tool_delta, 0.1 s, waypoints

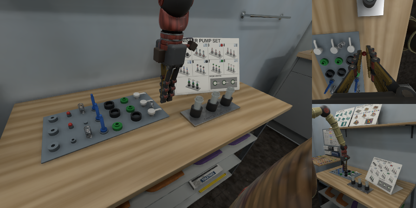R 46 261 427, -1 100 0, 49 0 -87, 12. Base. Camera 397, 3 57 82, 100 -6 0

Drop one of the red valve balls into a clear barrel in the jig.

R556508495500501501498 B500500500
